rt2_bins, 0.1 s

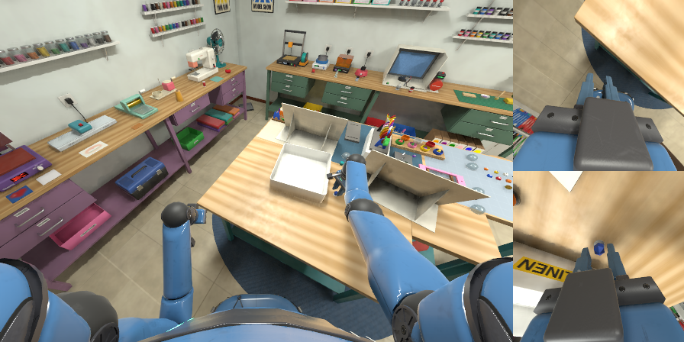R 642 -442 861, 0 0 -100, -96 -26 0, 32. L 434 234 966, 41 0 -91, 0 -100 0, 21. Base. Head 0 49. Camera 108 0 1630, 66 0 -75, 0 -100 0

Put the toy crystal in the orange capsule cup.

0 128 128 127 128 128 128 167 128 128 128 128 128 128 198 128 128 128 128 128
